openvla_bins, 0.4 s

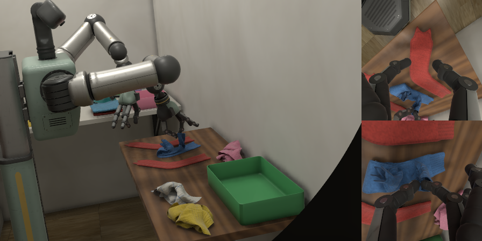R -12 53 2037, 38 84 38, 80 -51 32, 0, tips 0 -11 143, 23 77 145, 0 5 144, -23 84 143. L -212 7 2150, 10 96 27, 47 -28 83, 36, tips 0 28 145, 23 -102 129, 0 -26 147, -23 -103 129. Base. Camera 686, -9 -96 -27

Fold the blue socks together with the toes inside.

114 130 122 122 112 126 0 128 128 128 128 128 128 128 128 128 128 128 128 128 128 128 128 128 128 72 128 128 128 128 128 128 128 128 128 128 128 128 128 128 128
